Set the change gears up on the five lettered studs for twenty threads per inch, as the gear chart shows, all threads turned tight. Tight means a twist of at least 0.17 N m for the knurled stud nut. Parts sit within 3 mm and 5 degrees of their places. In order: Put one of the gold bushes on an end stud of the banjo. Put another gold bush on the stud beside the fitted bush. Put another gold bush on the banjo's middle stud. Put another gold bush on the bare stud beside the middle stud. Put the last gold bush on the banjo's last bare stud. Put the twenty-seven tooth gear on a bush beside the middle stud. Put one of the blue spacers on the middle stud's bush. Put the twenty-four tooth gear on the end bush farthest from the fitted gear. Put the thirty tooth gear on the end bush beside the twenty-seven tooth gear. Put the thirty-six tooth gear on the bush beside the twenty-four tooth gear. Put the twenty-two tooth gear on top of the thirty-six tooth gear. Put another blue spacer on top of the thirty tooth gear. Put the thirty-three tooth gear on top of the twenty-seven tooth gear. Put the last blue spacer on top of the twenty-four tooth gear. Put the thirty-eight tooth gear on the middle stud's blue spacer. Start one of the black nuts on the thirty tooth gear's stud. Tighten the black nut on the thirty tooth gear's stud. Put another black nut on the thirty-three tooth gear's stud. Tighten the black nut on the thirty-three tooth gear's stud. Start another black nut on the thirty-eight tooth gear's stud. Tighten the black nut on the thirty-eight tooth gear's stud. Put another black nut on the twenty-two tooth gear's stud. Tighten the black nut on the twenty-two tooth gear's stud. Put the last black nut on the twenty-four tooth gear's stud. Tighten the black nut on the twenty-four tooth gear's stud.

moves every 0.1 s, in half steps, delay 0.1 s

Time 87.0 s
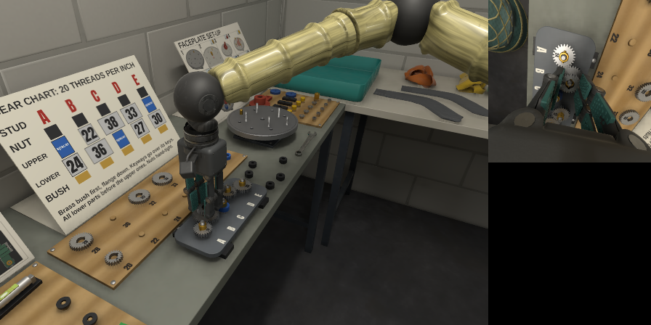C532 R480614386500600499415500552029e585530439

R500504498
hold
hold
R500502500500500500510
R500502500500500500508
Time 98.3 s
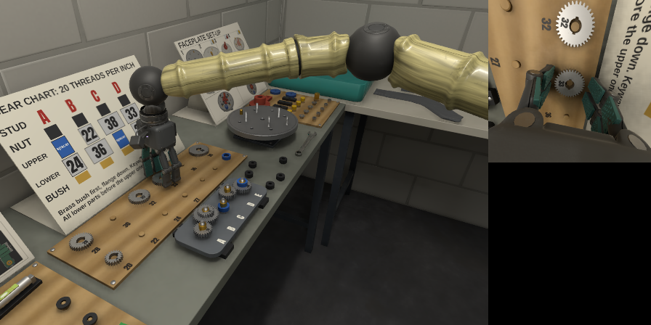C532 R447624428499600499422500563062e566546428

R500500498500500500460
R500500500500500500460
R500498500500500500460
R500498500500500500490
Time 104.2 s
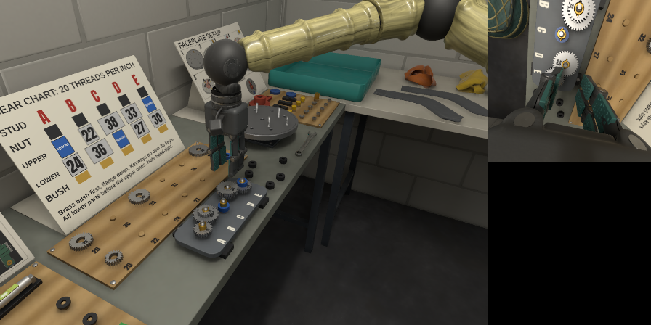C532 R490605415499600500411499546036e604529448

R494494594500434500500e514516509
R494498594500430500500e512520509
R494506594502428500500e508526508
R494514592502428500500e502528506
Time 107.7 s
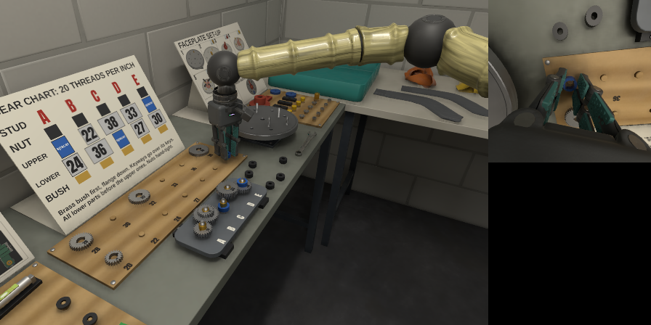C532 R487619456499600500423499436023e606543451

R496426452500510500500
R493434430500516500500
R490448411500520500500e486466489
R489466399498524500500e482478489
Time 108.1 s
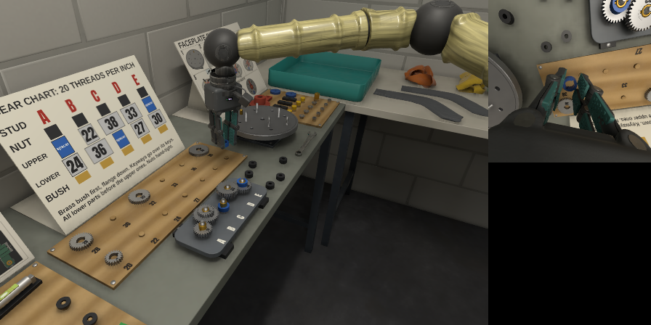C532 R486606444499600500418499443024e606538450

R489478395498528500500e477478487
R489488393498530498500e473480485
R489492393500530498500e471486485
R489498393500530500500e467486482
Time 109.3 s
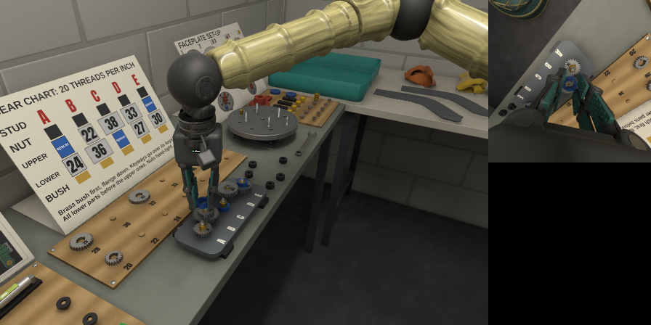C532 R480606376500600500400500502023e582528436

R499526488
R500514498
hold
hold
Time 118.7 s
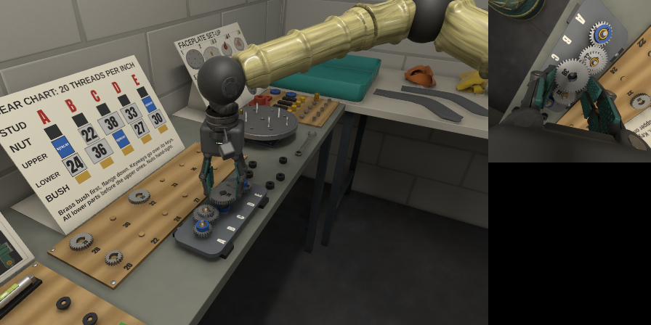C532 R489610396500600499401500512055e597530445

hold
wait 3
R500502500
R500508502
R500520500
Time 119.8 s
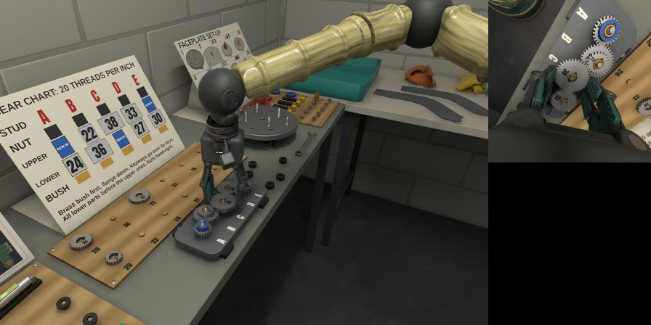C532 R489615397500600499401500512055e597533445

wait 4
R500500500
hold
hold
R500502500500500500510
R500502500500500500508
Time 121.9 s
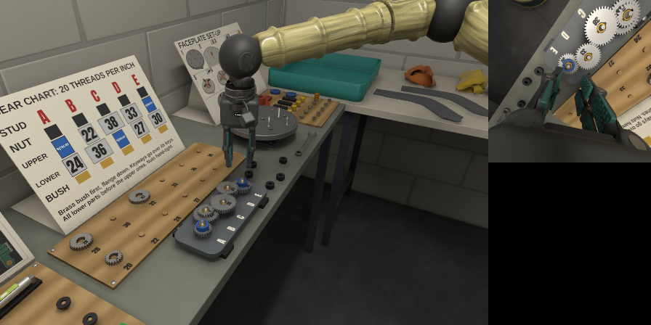C532 R498605421499600499400499504033e614531451

R521540559500492500500
R514546537500494500500
R507544516
R502532506502498500500e498516502
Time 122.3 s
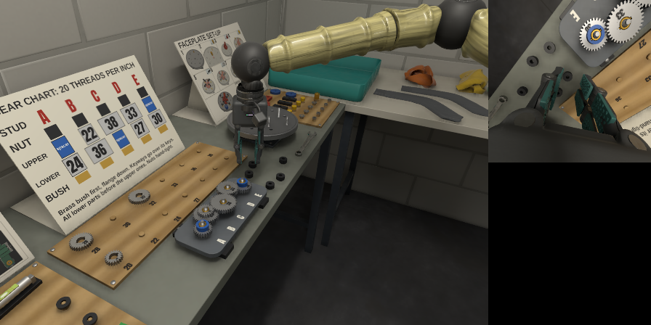C532 R503613435499600499400499498033e620536454

R500518500e498514502
hold
hold
R500500498
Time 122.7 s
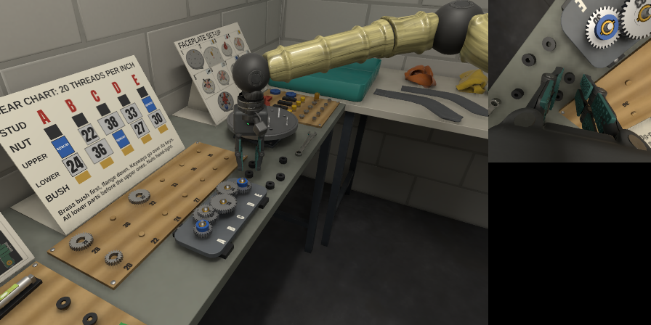C532 R503618435499600500400499497033e620538454

hold
R500500500
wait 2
R500508498
R500518498
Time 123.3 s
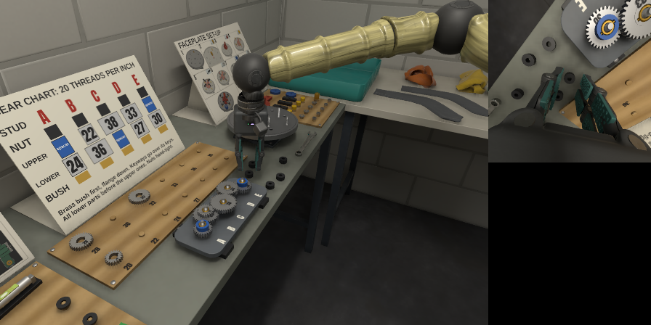C532 R503618435499600500400499497033e620538454

R500526500
R500528500
R500522498
R500512498
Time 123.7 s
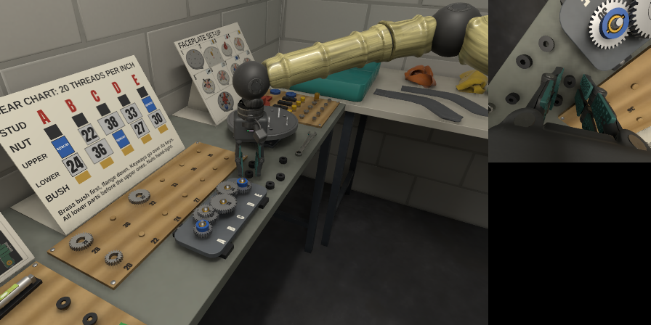C532 R503623435499600499400499497033e620540455

hold
hold
R500498500500500500467
hold
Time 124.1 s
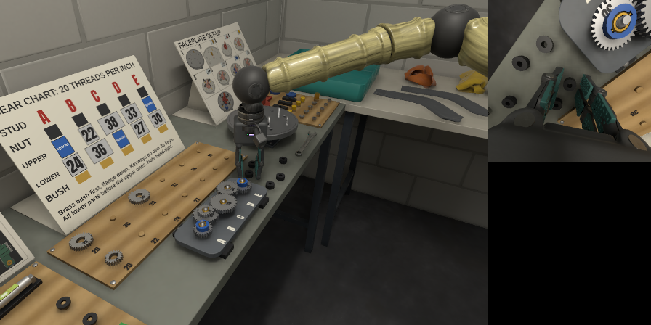C532 R503625435499600500400499497033e619540455

hold
hold
hold
hold
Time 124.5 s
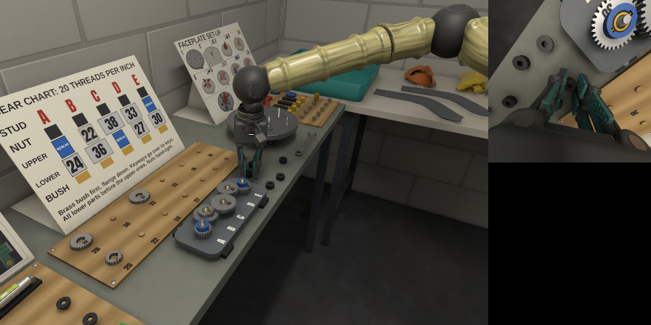C532 R503625435499600499400499497019e619540455

hold
R498482498500494500500e500500500
R498464498500486500500e504494500
R500448496500468500500e504482498
R498436490500448500500e502474496
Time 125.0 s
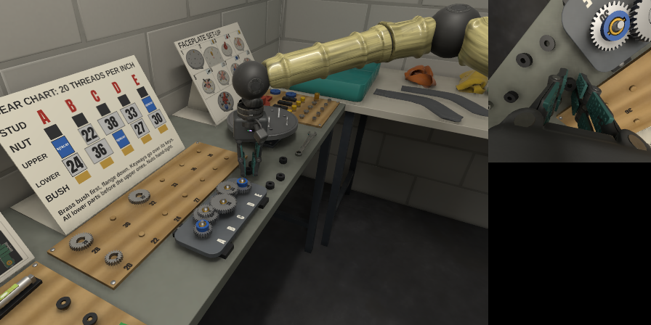C532 R503621435499600499400499492019e620540455

R497430478500430498500e498478496
R494434464500420500500e490476494
R488454445500416500500e484484493
R487474433500414500500e476494493
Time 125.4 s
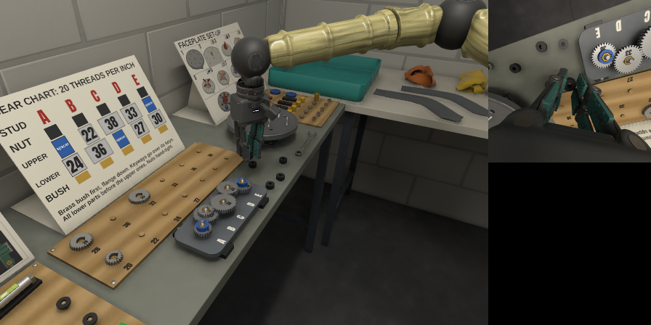C532 R502605429499600500421499438019e619534453

R487494433500414498500e472502493
R487504441500418500500e470506493
R490516454500424500500e480514497
R493520468500436500500e486518499
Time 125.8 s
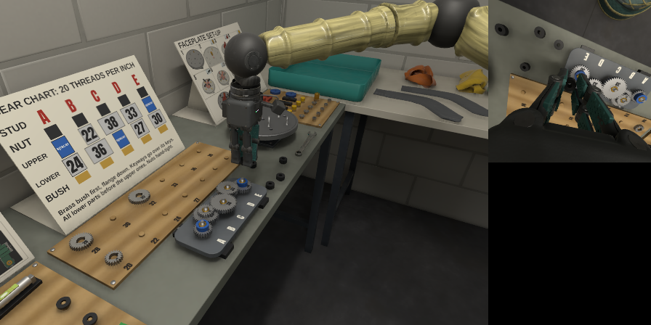C532 R500604417499600500468500405019e614534452

R497520484498458500500
R500516494498480500500
R502510498500492500500
R500502500
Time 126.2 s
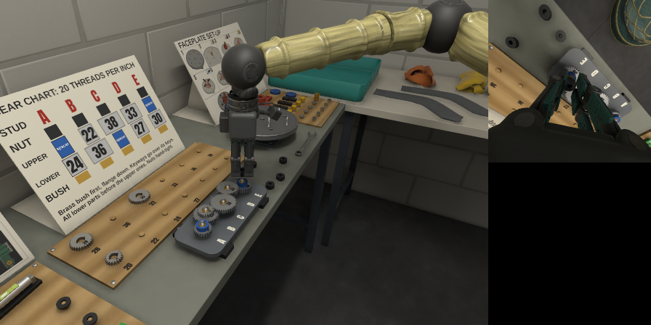C532 R499608412499600499502499400019e612537452

hold
hold
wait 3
R500504498
R500508498
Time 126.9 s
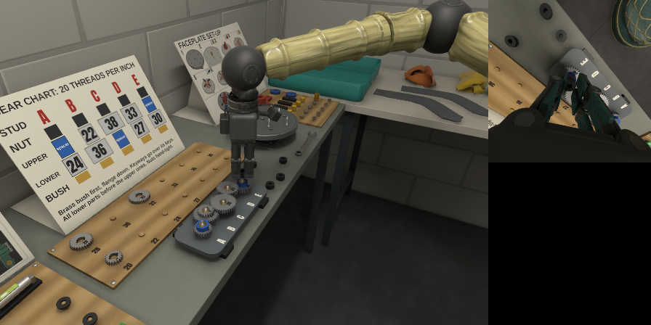C532 R499609413499600500503500400019e612537452

R500510500
R500508500
R500506500
R500506498500508500500
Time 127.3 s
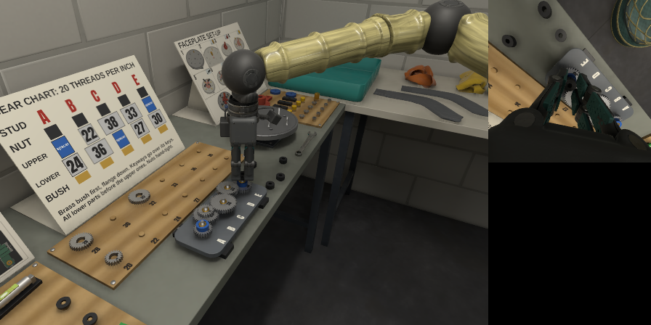C532 R499611412499600500503500400019e612538452

R500504500500544500500e500500500
R500504500500582500500
R500504500500600500500e498492498
R500504500500604500500
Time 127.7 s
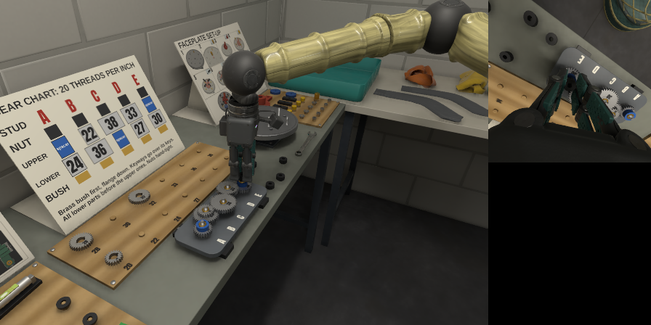C532 R499611412499600499471499404019e612537452

R500504500500604500500e498492498
R500504500500602500500
R500504500500604500500e498492498
R498504500500604500500
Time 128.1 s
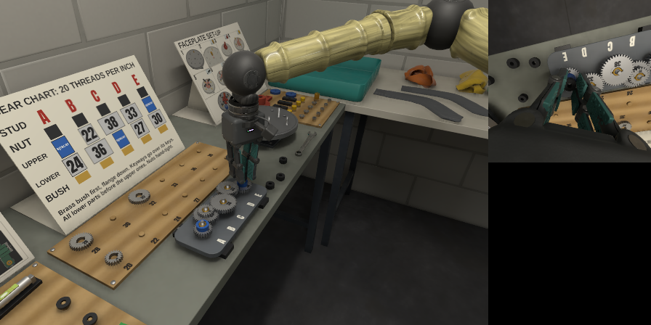C532 R499611412499600499412499453019e612534451

R498504500500602500500e494490496
R498504500500604498500
R498504500500604500500e496488496
R500504500500604500500e498492498
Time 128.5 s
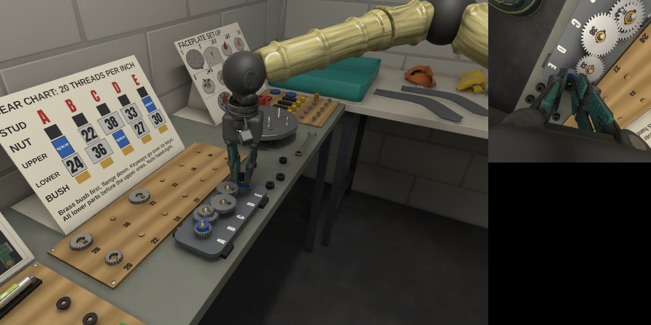C532 R499611412499600499405500530019e611531451

R500504500500604500500
R498504500500602500500e496488496
R498504500500604498500
R498504500500604500500e494484494
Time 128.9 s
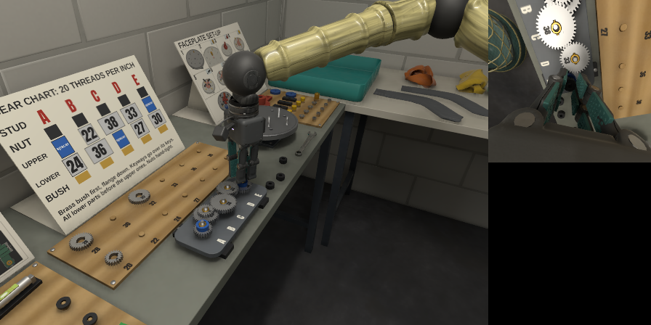C532 R499611412499600499454500589019e611529450

R498504500500604500500e498486496
R498504500500602500500e498486496
R498504500500602500500
R498504500500604500500e496482494
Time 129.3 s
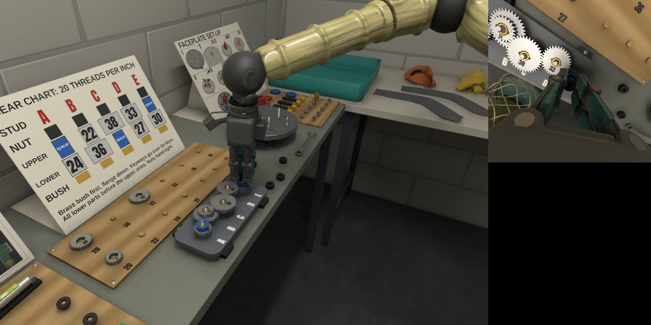C532 R499611412499600499539501592019e610523448

R498504500500604500500e496486494
R498504500500604500500e494482492
R498502500500604500500e494480492
R498502500500602500500
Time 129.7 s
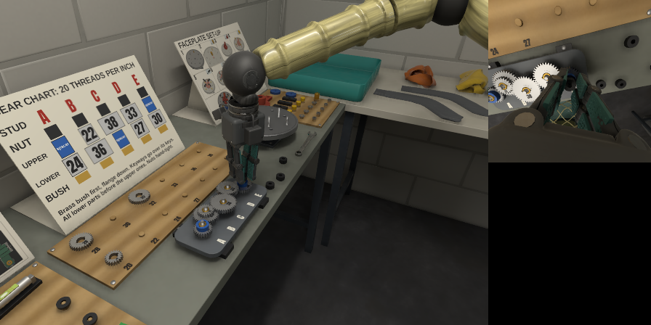C532 R499611412499600499589501546019e609521447

R498502500500602500500e494478490
R498502500500604500500
R498502500500576500500e494484492
R498502500500534500500
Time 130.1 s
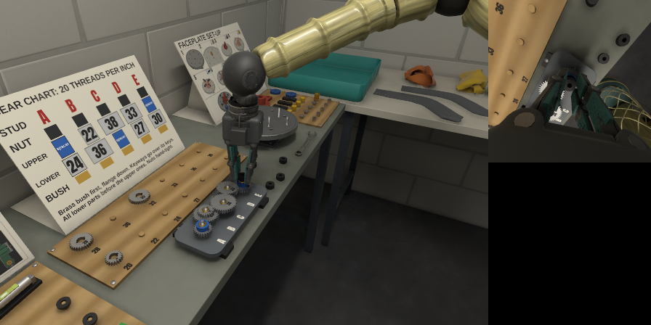C532 R499611412499600499595500469019e608515445

hold
hold
R498502500500500500510
R498502500500500500509
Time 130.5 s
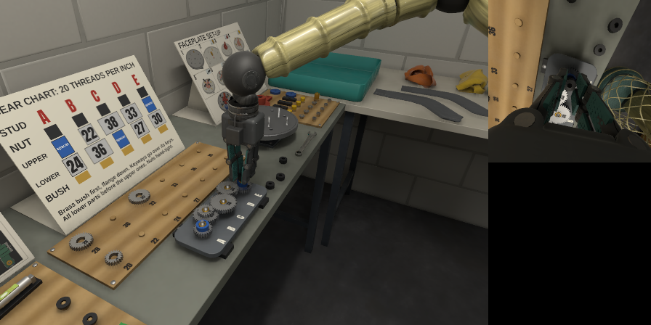C532 R499611412499600499589500455019e608514444

hold
R500500498
R502500498500490500500
R500500498500452500500e502512506
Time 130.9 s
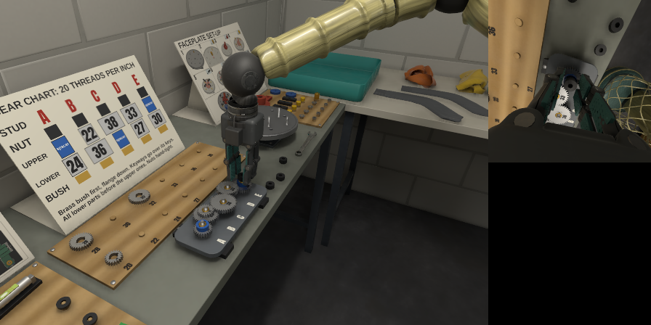C532 R499612412500600499589500455028e608515444

R500500500500416500500e504522510
R500500500500402500500e506524510
R500498498500398500500e504522508
R500500498500396500500e504522508
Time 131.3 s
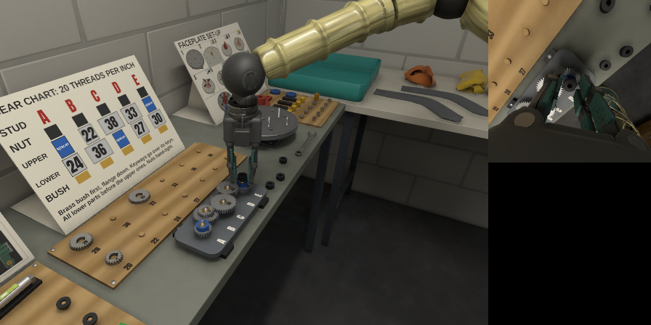C532 R499612412500600499600501507028e609518446

R500500500500398500500e504522508
R500500500500398500500
R500500500500396500500e504520508
R498498498500398500500
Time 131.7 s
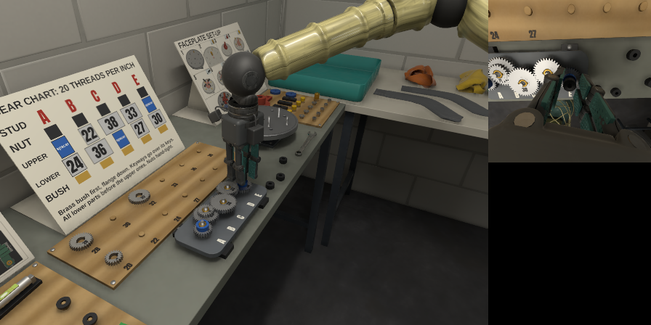C532 R499612412500600499565501576028e610522448

R500500500500398500500e504518506
R500500500500398500500e502522506
R500500500500398500500e504520506
R500500498500400500500
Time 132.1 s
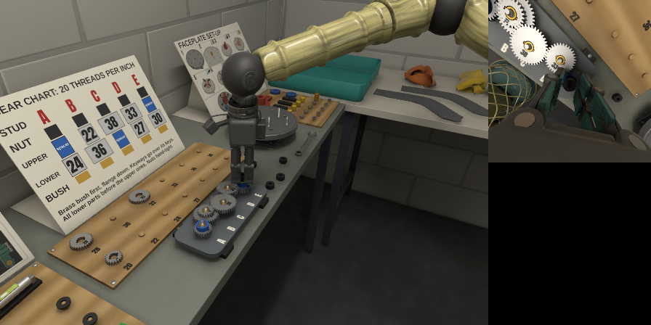C532 R499612412500600499491501600028e610527449

R500500498500402500500e502514504
R500498500500402500500e504520506
R500500500500402500500
R500500500500402502500e502516504
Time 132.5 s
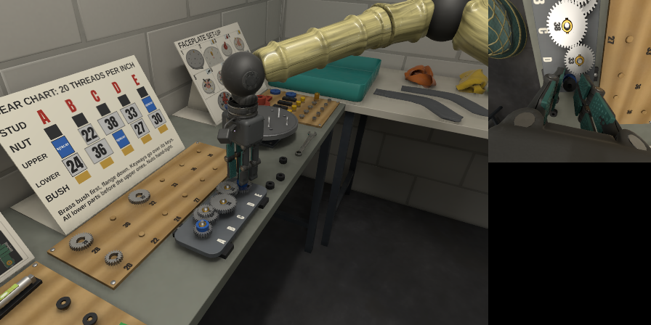C532 R499611412500600499425500566028e611531450

R500500498500402500500
R500500498500402500500e504514504
R498498498500400500500
R500500500500402500500e504514504
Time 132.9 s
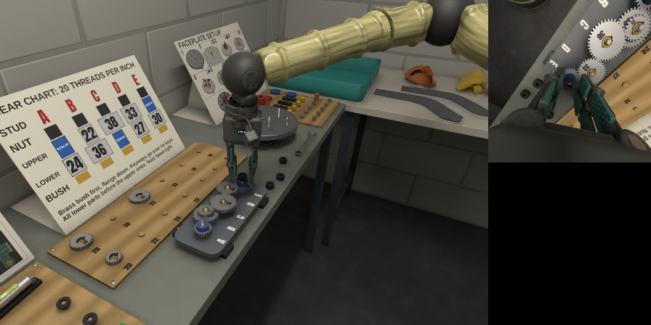C532 R499611412500600499400500496028e611533451

R500498500500402500500
R500500500500402500500e500512502
R500498498500402500500e504516504
R500500498500402500500
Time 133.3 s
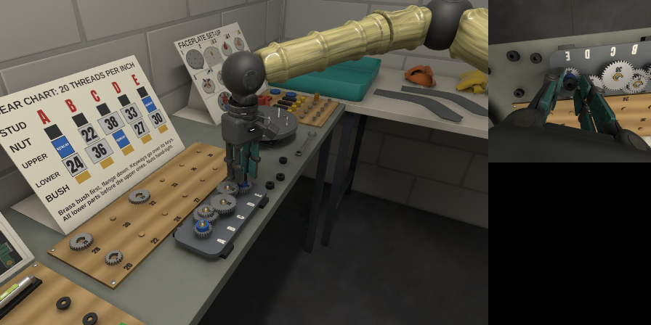C532 R499611413500600500437499422028e612537452

R500500500500402500500e502510502
R500500500500406500472
R500500500500440500500e502508502
R500498498500478500500
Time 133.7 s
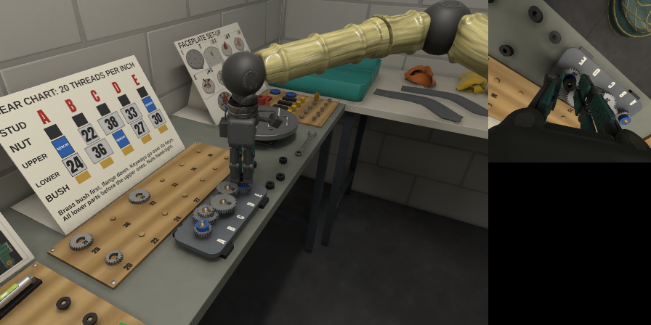C532 R499611412500600500498500400027e612538452

hold
R500500500500506500500
R500500500500540500500
R500500500500580500500e498492498
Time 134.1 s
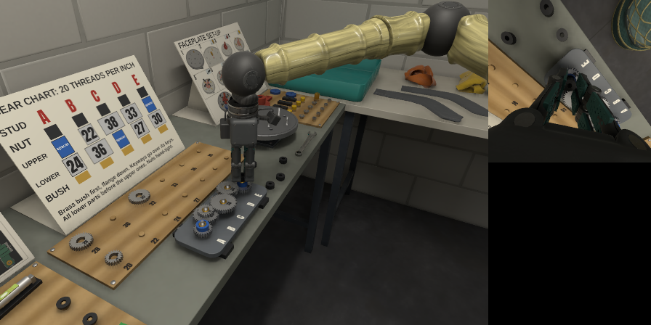C532 R499611412500600499506500400019e612539452

R500500500500598500500e498492498
R500500500500600500500e498492498
R500500500500600500500e498490498
R500500500500600500500e498492498
